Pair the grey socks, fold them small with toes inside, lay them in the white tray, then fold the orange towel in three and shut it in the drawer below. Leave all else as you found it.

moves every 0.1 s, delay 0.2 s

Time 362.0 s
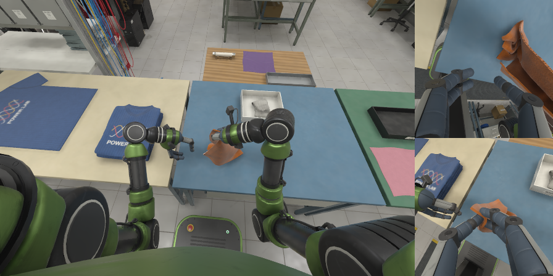C559 R513624332471579553591507540000t500492645i512501646m488503646e553651259 L477657329542591495586462534035t500527646i512474646m488474646e446653250

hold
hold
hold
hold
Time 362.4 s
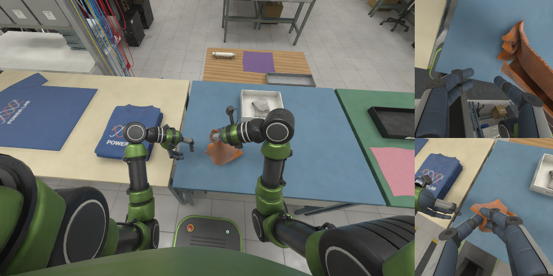C559 R513624332471579553591507540000t500492645i512501646m488503646e553651259 L477657329542591495586462534035t500527646i512474646m488474646e446653250

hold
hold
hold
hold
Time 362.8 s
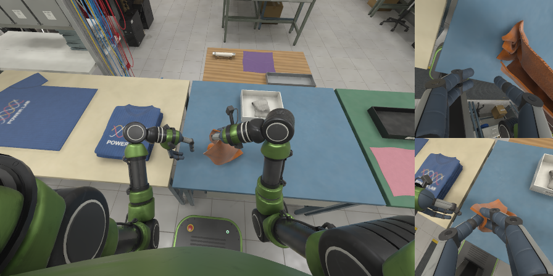C559 R513624332471579553591507540000t500492645i512501646m488503646e553651259 L477657329542591495586462534035t500527646i512474646m488474646e446653250

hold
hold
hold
L501500501500498498500
L501502502500495497500
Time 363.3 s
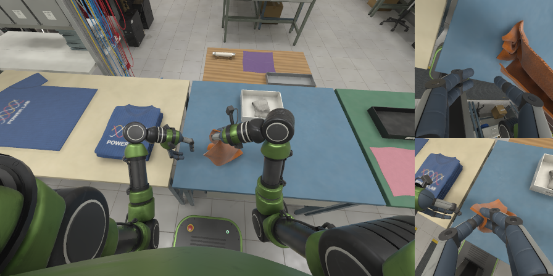C559 R513624332471579553591507540000t500492645i512501646m488503646e553651259 L477657329542591495586462534035t500527646i512474646m488474646e446653250

L501506505498491494500
L502508507497488491500
L502510509496485489500
L503511509495484488500
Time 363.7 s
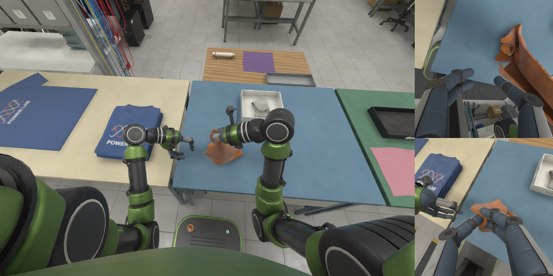C559 R513624332471579553591507540000t500492645i512501646m488503646e553651259 L478658331548588498580458542035t500527646i512474646m488474646e446653247

L503511509494483488500
L503512510494484488500
L503511510493484487500
L503512510493485487500
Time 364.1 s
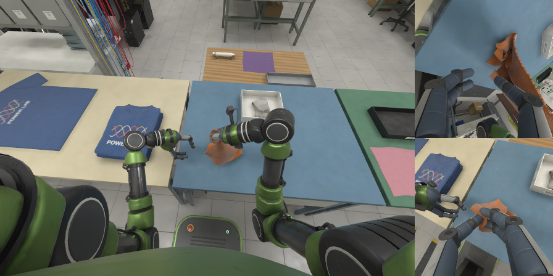C559 R513624332471579553591507540000t500492645i512501646m488503646e553651260 L479662335560580502563451559035t500527646i512474646m488474646e447653242

L505511509492485487500
L507511507493487488500
L513508502494489490500
L520507496495493493500
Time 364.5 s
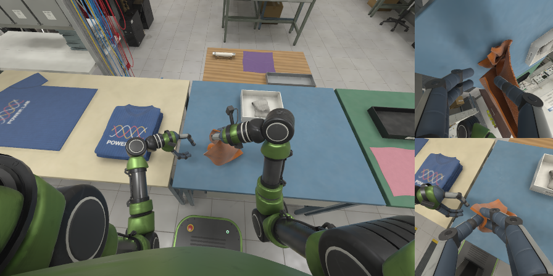C559 R513624332471579553591507540000t500492645i512501646m488503646e553651260 L481666339571570507544449574035t500527646i512474646m488474646e448652238

L526504490
L530503486498500499500
L530502485498503500500
L529502486497504500500
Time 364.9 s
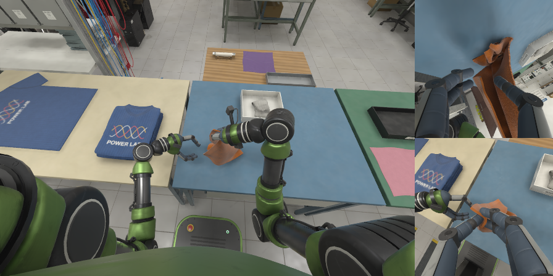C559 R513624332471579553591507540000t500492645i512501646m488503646e553651260 L489668336575566507536450579035t500527646i512474646m488474646e447652233

L527503487499501500500
L525503487502497499500
L520502488503496499500
L514501491
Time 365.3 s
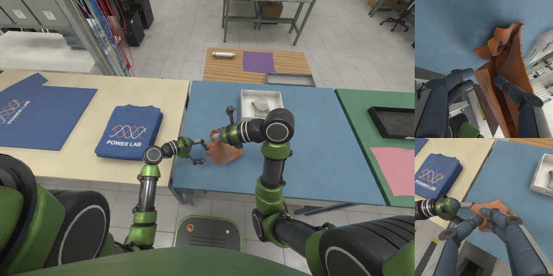C559 R513624332471579553591507540000t500492645i512501646m488503646e553651259 L499669332575566505538451579035t500527646i512474646m488474646e445651229

L507500495
hold
L501500499
hold
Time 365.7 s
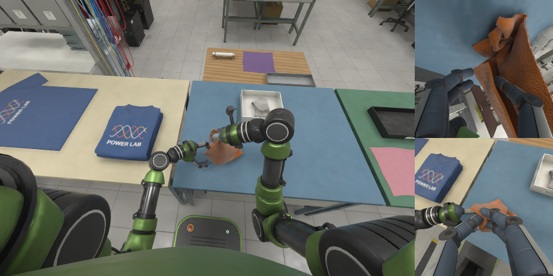C559 R513624332471579553591507540000t500492645i512501646m488503646e553651260 L502670330575566508535450579035t500527646i512474646m488474646e443650226

hold
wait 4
Lt500495500i500505500m500504500
hold
Lt500495500m500504500
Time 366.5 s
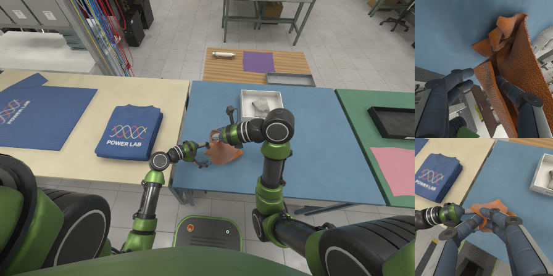C559 R513624332471579553591507540000t500492645i512501646m488503646e553651260 L502670330575565508535450579035t500527646i512474646m488474646e443650226

Lt500495500i500505500m500504500
Lt500495500i500504500m500504500
Lt500495500i500505500m500504500
Lt500495500i500505500m500504500
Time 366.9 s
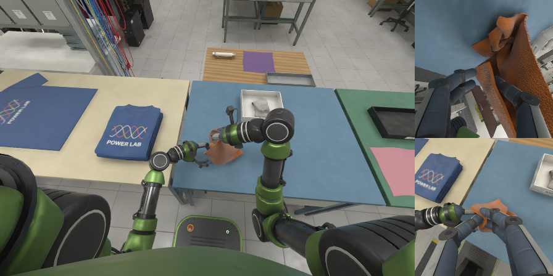C559 R513624332471579553591507540000t500492645i512501646m488503646e553651260 L502670330575565508535450579023t500520646i512480646m488479646e443650226

Lt500495500i500505500m500504500
Lt500495500i500505500m500504500
Lt500495500i500505500m500504500
Lt500495500i500505500m500504500
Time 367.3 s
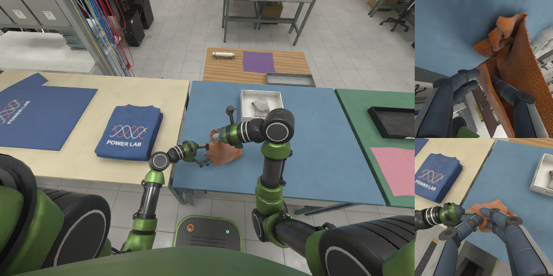C559 R513624332471579553591507540000t500492645i512501646m488503646e553651260 L502670330575565508535450579012t500514646i512486646m488484646e443650226

Lt500495500i500505500m500504500
Lt500495500i500505500m500504500
Lt500495500i500505500m500504500
Lt500494499i500506499m500505500
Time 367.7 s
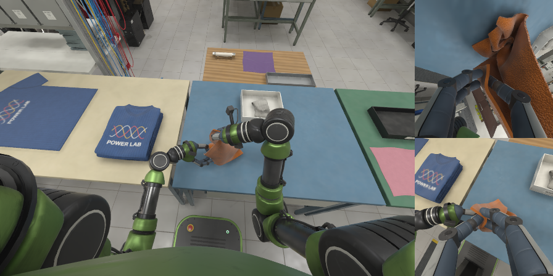C559 R513624332471579553591507540000t500492645i512501646m488503646e553651260 L502670330575565508535450579002t500509646i512491647m488488646e443650226

Lt500497499i500507499m500505500
Li500508499m500506500
Li500503498m500507499
Li500502498m500508499
Lt500496498m500508498
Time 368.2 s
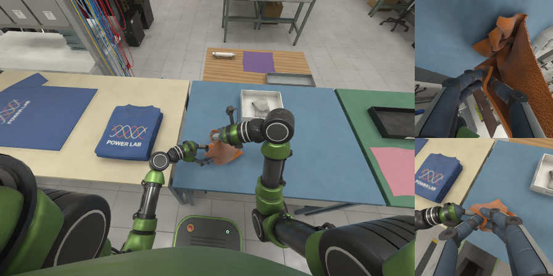C559 R513624332471579553591507540000t500492645i512501646m488503646e553651260 L502670330575565508535450579001t500510647i512493648m488491648e443650226

Lt500486493i500513495m500510495
Lt500475486i500522490m500518490
Lt500466478i500529485m500526485
Li500527485m500525485
hold
